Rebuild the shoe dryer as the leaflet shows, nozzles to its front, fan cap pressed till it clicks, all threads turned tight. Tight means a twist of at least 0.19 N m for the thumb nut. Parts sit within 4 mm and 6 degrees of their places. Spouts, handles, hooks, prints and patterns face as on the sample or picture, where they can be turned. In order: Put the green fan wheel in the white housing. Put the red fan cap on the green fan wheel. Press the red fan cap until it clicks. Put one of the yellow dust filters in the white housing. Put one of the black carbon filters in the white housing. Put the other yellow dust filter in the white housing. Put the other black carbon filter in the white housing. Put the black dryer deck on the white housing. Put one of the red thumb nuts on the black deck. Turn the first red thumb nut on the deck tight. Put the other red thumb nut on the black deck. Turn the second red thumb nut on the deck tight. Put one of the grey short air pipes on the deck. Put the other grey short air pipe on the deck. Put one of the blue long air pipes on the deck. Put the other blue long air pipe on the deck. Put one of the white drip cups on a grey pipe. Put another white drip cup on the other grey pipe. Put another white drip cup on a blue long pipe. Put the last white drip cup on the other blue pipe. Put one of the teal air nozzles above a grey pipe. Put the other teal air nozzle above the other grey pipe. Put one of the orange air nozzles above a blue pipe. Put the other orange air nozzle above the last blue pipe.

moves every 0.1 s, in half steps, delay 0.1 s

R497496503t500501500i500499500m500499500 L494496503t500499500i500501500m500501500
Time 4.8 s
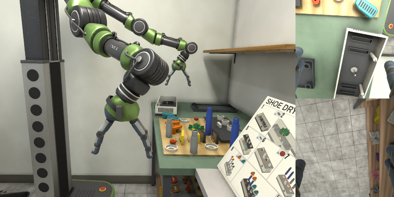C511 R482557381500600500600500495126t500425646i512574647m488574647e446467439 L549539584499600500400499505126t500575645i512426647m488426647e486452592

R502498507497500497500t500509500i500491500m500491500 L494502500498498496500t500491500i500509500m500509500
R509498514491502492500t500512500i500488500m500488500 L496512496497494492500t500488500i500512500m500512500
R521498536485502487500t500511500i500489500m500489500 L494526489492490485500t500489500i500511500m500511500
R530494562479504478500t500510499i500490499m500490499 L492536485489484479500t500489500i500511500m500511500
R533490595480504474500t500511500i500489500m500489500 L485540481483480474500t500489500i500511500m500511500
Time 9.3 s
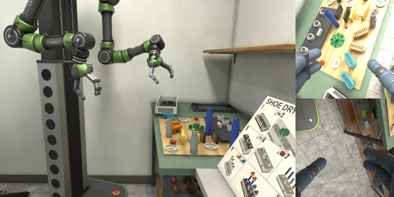C511 R435539479535593487587463468060t500461645i512538646m488538646e350475508 L527525533542577452409535478075t500546646i512455646m488455646e441497593

B544506421
B541506425
B538506432
B534506441
R496500502 B528505451
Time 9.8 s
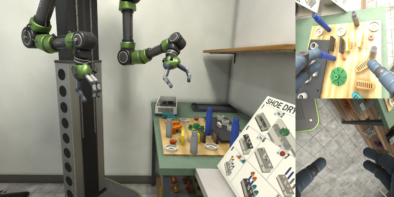C511 R437539468530593479576463447060t500461645i512538646m488538646e362475519 L540526497528578443406535502075t500546646i512455646m488455646e473497577

B520504462
B513502476
B506501490
hold
hold
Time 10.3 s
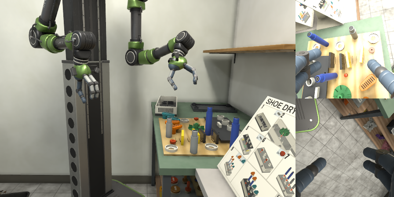C511 R437539465529593477572463441060t500461645i512538646m488538646e366475521 L542525486523578441407535510075t500546646i512455646m488455646e481497571

hold
hold
hold
hold
hold
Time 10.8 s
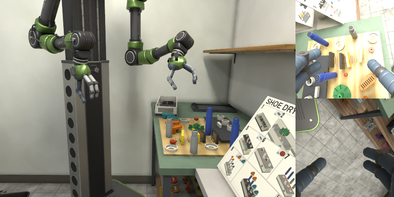C511 R437539465529593477572463441060t500461645i512538646m488538646e366476521 L542525486524577441407536509075t500546646i512455646m488455646e481497571

hold
hold
L502508507503504497500t500492500i500509500m500509500
L506518514507508493500t500488500i500512500m500512500
L515534525512516487500t500488500i500512500m500512500
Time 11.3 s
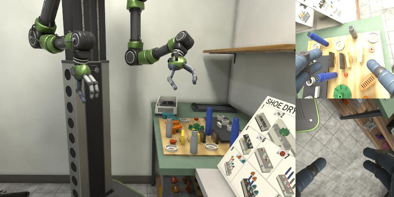C511 R437539465529593477572463441060t500461645i512538646m488538646e366476521 L542526487524578442407536511068t500543646i512458646m488458646e481497571

L521548533515522481500t500498499i500502500m500502500
L527562541519526479500t500490498i500508499m500508499
L529572545523530478500t500499500i500501500m500501500
L529582548527532479500t500489498i500508499m500508499
L528592547529532480500t500500501i500502501m500502501
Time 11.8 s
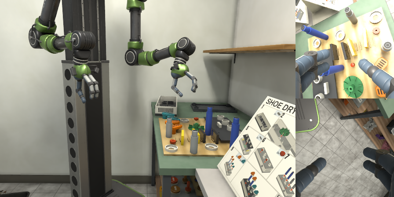C511 R437539465529593477572463441060t500461645i512538646m488538646e366475521 L547539495525582448418546534046t500531645i512468646m488468646e481497571

L528600547530532484500t500493499i500505500m500505500
L526606546533532487500t500503501i500499501m500499501
L525604544535532491500i500499500m500499500
L525598541535530494500
L527584538534530498500
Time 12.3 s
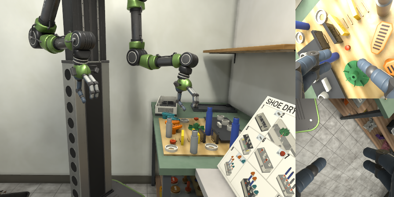C511 R437539465529593477572463441060t500461645i512538646m488538646e366475521 L553561505521590462433542561043t500530645i512470646m488470646e485497568

L530570535534530501500
L533552533534530504500
L534536528534530507500
L535522527534530510500
L535512524533530511500
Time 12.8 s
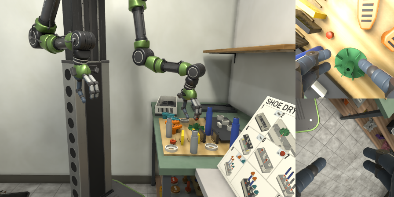C511 R437539465529593477572463441060t500461645i512538646m488538646e366475521 L559572512512598481448522582044t500531645i512470646m488470646e495496560

L534506523530528514500
L531502520528526514500
L525502517522520512500
L518500513516516509500
hold
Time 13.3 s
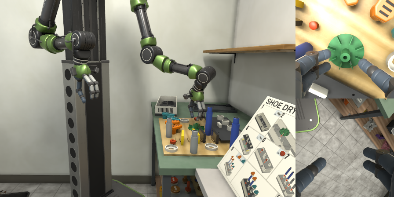C511 R437539465529593477572463441060t500461645i512538646m488538646e366475521 L565573516501600498462502592044t500531645i512470646m488470646e506493551

hold
hold
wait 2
L500500500
L500508500t500495500i500505500m500505500
L500524503501500499500
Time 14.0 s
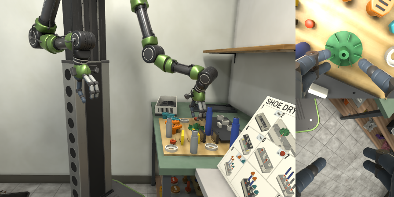C511 R437539465529593477572463441060t500461645i512538646m488538646e366476521 L566573516500600500464500593044t500531645i512470646m488470646e507493551

L500538503
L499544501t500496500i500505500m500505500
L500538500t500496500i500505500m500505500
L499528501t500496500
L499516501t500496500i500504500m500505500
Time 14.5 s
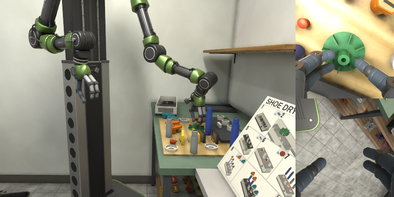C511 R437539465529593477572463441060t500461645i512538646m488538646e366475521 L566581516500600500464500593029t500524645i512477646m488477646e510491548

Lt500496500i500504500m500504500
Lt500496500i500504500m500504500
L499500501t500496500i500504500m500505500
Lt500496500i500504500
Lt500496500i500504500m500504500
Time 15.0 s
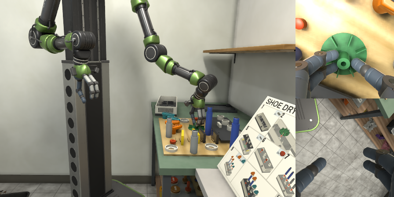C511 R437539465529593477572463441060t500461645i512538646m488538646e366476521 L566582517500600500464500593018t500518645i512483646m488483646e510491548

Lt500496500i500504500m500505500
L499500501t500501500i500505500m500500501
L499490501m500499500
L497474500t500498500i500501500m500502499
L497456519500506500500t500493498i500501499m500505498
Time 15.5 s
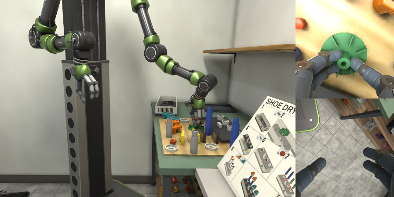C511 R437539465529593477572463441060t500461645i512538646m488538646e366476521 L566582517500600500464500593014t500517645i512488647m488485647e510491549

L494442548500516500500i500502498
L491440587500526500500t500496499
L488444614500532500500i500504498m500505498
L486452631500534500500t500495498m500506498
L481458637500532500500t500494498i500505499m500506498
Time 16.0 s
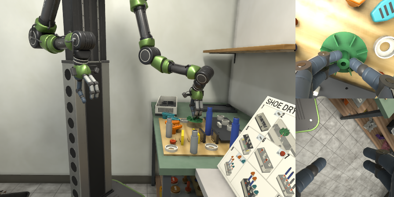C511 R437539465529593477572463441060t500461645i512538646m488538646e366475521 L565571530500600500477500597011t500515645i512488646m488486646e497496561

L475460637501526499500t500493497m500506498
L468458636503518500500t500492497i500506498m500507498
L458456632503508500500
L451454628503496500500
L443454624501486499500
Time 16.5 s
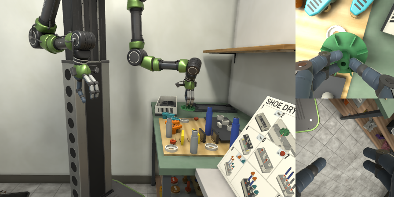C511 R437539465529593477572463441060t500461645i512538646m488538646e366476521 L559562558500600499492501600010t500514645i512488646m488486647e478497571

L439456623501478499500
L438462625501474499500
L439470626501472501500
L444484630501472501500
L448498631501474501500
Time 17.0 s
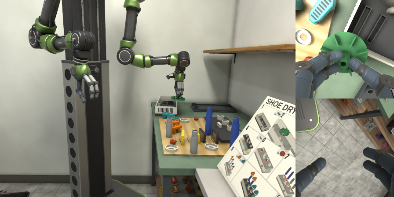C511 R437539465529593477572463441060t500461645i512538646m488538646e366476521 L547554584500600499476501597010t500514645i512488646m488486647e464496569

L454512634503480500500
L459526633503486500500
L465536630503490500500
L470546624
L476550600
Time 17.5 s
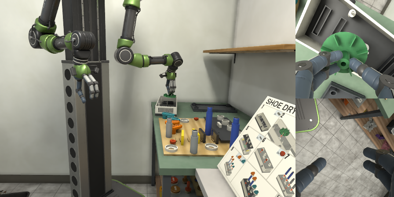C511 R437539465529593477572463441060t500461645i512538646m488538646e366475521 L538558611500600499464501593010t500514645i512488646m488486647e466496561

L484554562
L493544529
L499530507
Lt500494498i500504499
Lt500495498i500503499m500506498
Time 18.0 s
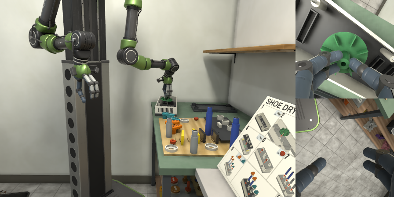C511 R437539465529593477572463441060t500461645i512538646m488538646e366475521 L535567622500600500464500593010t500514645i512488646m488486647e469496560

L500500500
hold
hold
L503502500500500494500
L503504500499500489500
L503506500499500486500
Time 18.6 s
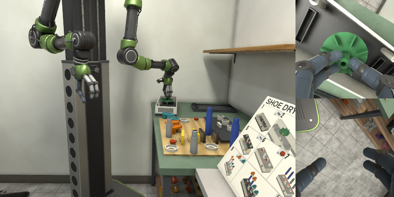C511 R437539465529593477572463441060t500461645i512538646m488538646e366476521 L536567622503600500464501593010t500515645i512488646m488486647e469496560

L501506499501500487500
Lt500494498i500504499
L501504499
L500506500500500497500m500507498
L500512500i500505498
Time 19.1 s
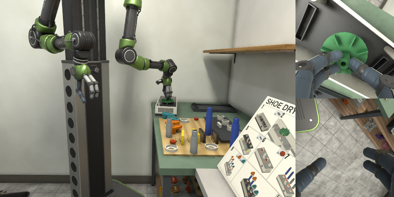C511 R437539465529593477572463441060t500461645i512538646m488538646e366476521 L536568622508600500464503593010t500515645i512488646m488486647e467496559

L500520500
L500528500m500507497
L500534500t500493498
L500536500
L500536500
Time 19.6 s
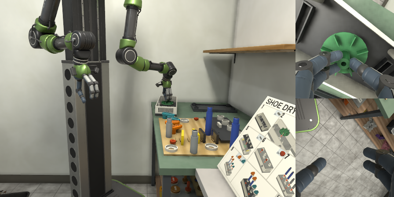C511 R437539465529593477572463441060t500461645i512538646m488538646e366476521 L536574622509600500464503593010t500515645i512488646m488487646e468496559

L500534500
L499524499t500493497
hold
hold
hold
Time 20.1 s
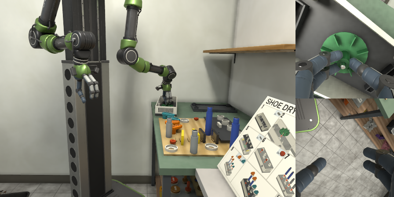C511 R437539465529593477572463441060t500461645i512538646m488538646e366475521 L536579622509600500464503593010t500514645i512488646m488487646e469496560

Lt500495498i500503499m500505498
L500500500t500498500i500501500m500502500
L500498500t500501500i500499500m500499500
L500496500t500502500i500498500m500498500
L500482500t500503500i500496500m500497500
L501460499t500504500i500495500m500496500
L504428496500504500500m500496500
L508402488501508501500i500496500
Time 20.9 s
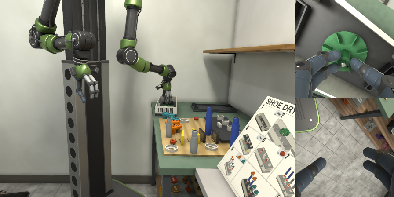C511 R437539465529593477572463441060t500461645i512538646m488538646e366476521 L536575622509600500464503593018t500519645i512484646m488483647e468496559

L523400472501522501500
L535414453501534501500t500501500
L547438440501544501500i500499500
L552456434504548501500
L554468432504548501500
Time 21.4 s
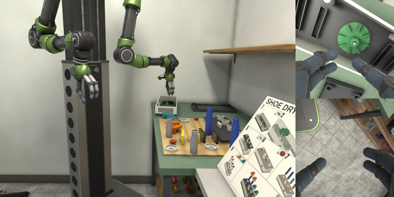C511 R437539465529593477572463441060t500461645i512538646m488538646e366476521 L542558614508600500483501599023t500520645i512481646m488480647e463495560

L554476432504548501500
L554480432501548501500
L552484431501550501500
L549484428501550501500
L546484426503548500500
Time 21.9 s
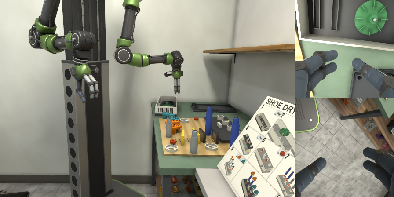C511 R437539465529593477572463441060t500461645i512538646m488538646e366476521 L553553600506600500518498598023t500521645i512480646m488480647e462495565

L542484425503548500500
L538484423503548500500
L532484421501550501500
L526484418501548501500
L517484416501548501500
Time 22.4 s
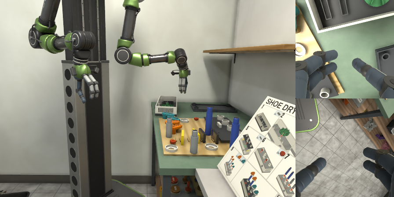C511 R437539465529593477572463441060t500461645i512538646m488538646e366476521 L561550584506600501551496586023t500521645i512480646m488480647e463495570

L513484414501548501500
L506484413501550501500
L500484414500550503500
L495486414500550503500
L492484414499548501500
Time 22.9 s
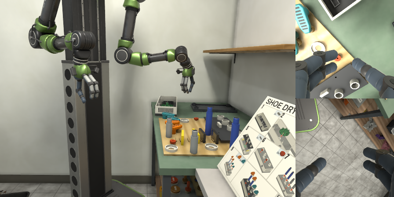C511 R437539465529593477572463441060t500461645i512538646m488538646e366476521 L563546566504600501577496563023t500521645i512480646m488480647e463495574

L489484414500548500500
L488484413500548500500
L488484413501550501500
L490484410500550503500
L493484410500550503500
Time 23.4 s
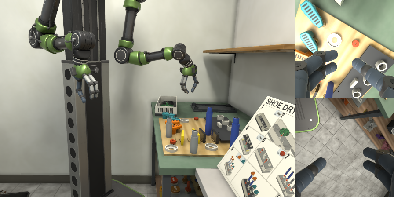C511 R437539465529593477572463441060t500461645i512538646m488538646e366476521 L561543548504600500594496533023t500521645i512480646m488480647e465495578

L494484408500548503500
L494484408501548501500
L494482405500548503500
L497482402499548501500
L500482400499548501500
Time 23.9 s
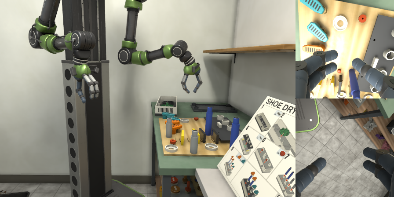C511 R437539465529593477572463441060t500461645i512538646m488538646e366476521 L560540529502600501600498498023t500521645i512480646m488480647e472496577

L502482397499550501500
L504486392500550503500
L504500389500550503500
L505522388500548503500
L504558401499540501500
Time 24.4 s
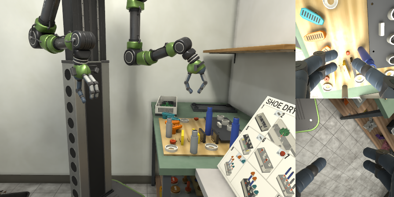C511 R437539465529593477572463441060t500461645i512538646m488538646e366475521 L560537510501600501594499467023t500521645i512480646m488480647e480497572

L503592419499532501500
L502620450499520501500
L502634474497512500500
L498638493
L499632501
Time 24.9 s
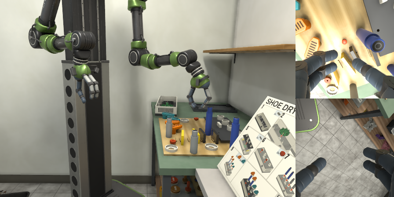C511 R437539465529593477572463441060t500461645i512538646m488538646e366475521 L561559494500600501585501447023t500521645i512480646m488480647e487497565

L497608503
L499580504
L499546501
hold
hold
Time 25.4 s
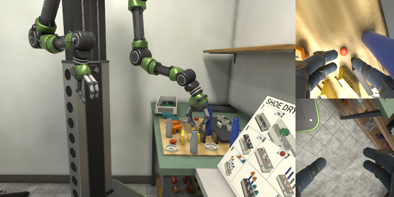C511 R437539465529593477572463441060t500461645i512538646m488538646e366475521 L561577494500600500585500447023t500521645i512480646m488480647e489497563

hold
hold
hold
L499512501500504500500m500501500
L500526503500510500500t500497499i500502499m500503499
L500538503t500498500i500502500m500502500
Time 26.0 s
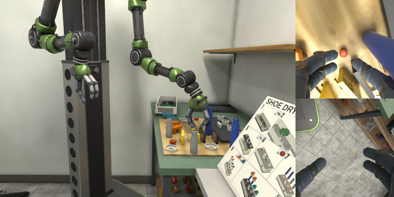C511 R437539465529593477572463441060t500461645i512538646m488538646e366476521 L561579494500600500583500445022t500520645i512481646m488481647e489497563

L499540501500506500500t500497499m500502499
L499534501t500495499i500504499m500504499
L499524501t500501500i500500501m500499500
Lt500502501
L499506501i500499501m500498501
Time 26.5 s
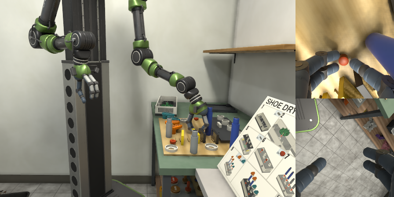C511 R437539465529593477572463441060t500461645i512538646m488538646e366475521 L561586494500600500582500443018t500518645i512482647m488483646e491497561

hold
hold
hold
Lt500496500i500505500m500505500
L500500500t500495500i500506500
Lt500495500i500506500m500506500
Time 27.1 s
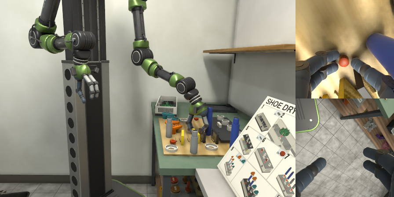C511 R437539465529593477572463441060t500461645i512538646m488538646e366476521 L561586494500600500582500443014t500517645i512485647m488485647e491497561

Lt500495500i500506500m500506500
Lt500495500i500506500m500506500
L499498501t500501500i500506500m500501500
L499484501t500497498i500503498m500503498
L499464501t500493497i500504497m500505497
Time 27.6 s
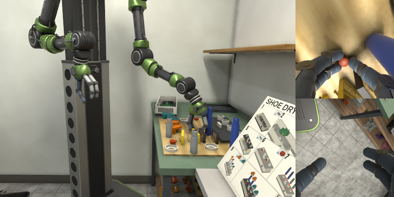C511 R437539465529593477572463441060t500461645i512538646m488538646e366476521 L561586494500600500582500443009t500515646i512491648m488488647e491497561

L500430500t500493497i500502498m500504498
L499402501m500503499
L499378507500498500500t500495499
L499370516500496500500t500495498i500504498m500505498
L503378544501488501500i500505498
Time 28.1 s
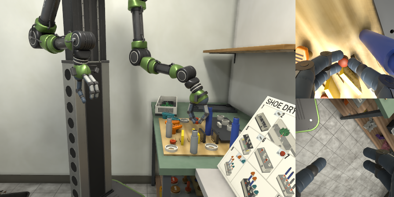C511 R437539465529593477572463441060t500461645i512538646m488538646e366476521 L561566495500600499583499444007t500513645i512489647m488488647e487497566

L507396572501478501500t500494498m500506498
L510434604501466501500
L514466624500458500500
L515496635500454500500
L513512637500452500500
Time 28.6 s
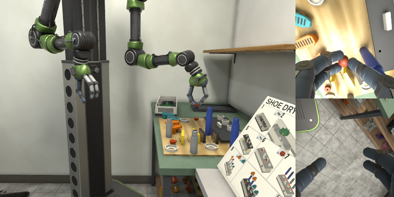C511 R437539465529593477572463441060t500461645i512538646m488538646e366476521 L564553515500600499593500464007t500513645i512490647m488488647e478497573

L510518637501452501500
L509518638503452500500
L505514640503452500500
L502512640501452499500
L498508642501454499500
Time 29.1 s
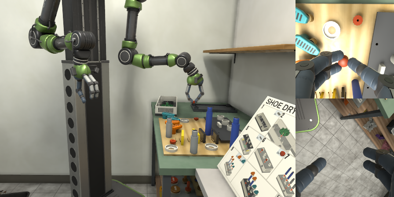C511 R437539465529593477572463441060t500461645i512538646m488538646e366476521 L565556543500600499600500497007t500513645i512490647m488488647e468496575

L495504642501454499500
L489502642503456500500
L482502641503454500500
L472504640503454500500
L464506638503454500500
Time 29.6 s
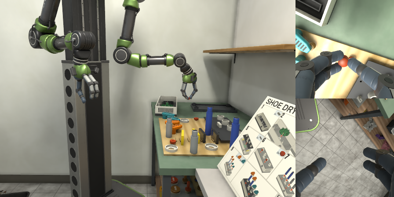C511 R437539465529593477572463441060t500461645i512538646m488538646e366476521 L563557572500600499596500530007t500513645i512490647m488488647e460495570

L454510634503454500500
L445514631503454500500
L436520626501452501500
L430522621501452501500
L429526616501452501500
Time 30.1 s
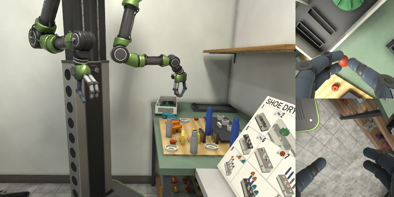C511 R437539465529593477572463441060t500461645i512538646m488538646e366476521 L552560599500600499580501560007t500513645i512490647m488488647e457493559

L427528612503454500500
L430534606503456500500
L435540595503460500500
L454546569501470501500
L472546539
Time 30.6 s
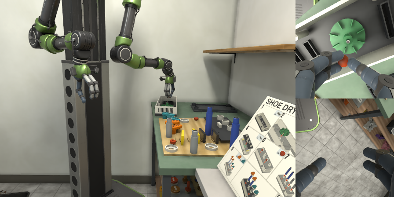C511 R437539465529593477572463441060t500461645i512538646m488538646e366475521 L538567620501600499559500581007t500513645i512490647m488488647e462494552

L491534516
hold
L500506500
hold
hold
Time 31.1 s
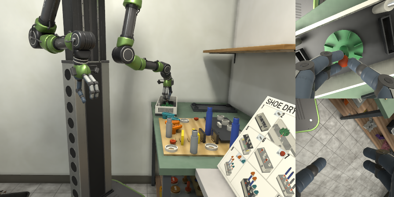C511 R437539465529593477572463441060t500461645i512538646m488538646e366475521 L537571622500600500557500582007t500513645i512490647m488488647e464494552

L500506500500500503500
L500510500500500506500
L500510500
L501508499
L501508499
L500510500
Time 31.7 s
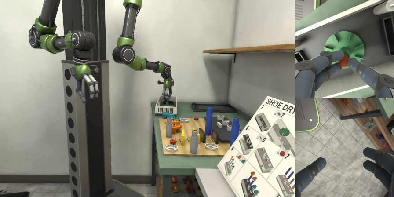C511 R437539465529593477572463441060t500461645i512538646m488538646e366476521 L537573622497600500557502582007t500513645i512490647m488488647e465494553

L500512500
L500512500
L500510500
hold
L500502500
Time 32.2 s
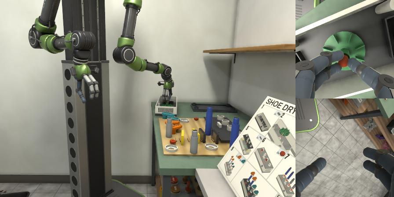C511 R437539465529593477572463441060t500461645i512538646m488538646e366475521 L537575622497600500557502582007t500513645i512490647m488488647e465494554

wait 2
L500500500t500497499i500502499m500503499
L500498500t500499500i500501500m500501500
L500490500500500497500t500502500i500498500m500498500
L500480500500500494500t500503500i500497500m500497500
L500476500t500504500i500496500m500496500
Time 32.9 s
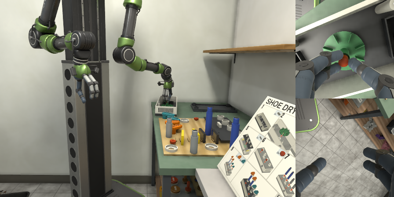C511 R437539465529593477572463441060t500461645i512538646m488538646e366476521 L537574622499600500557501582011t500515645i512488647m488487647e465494553

L500476500501500496500t500504500i500496500m500496500
L499484499t500502500i500496500
hold
Li500498500
hold
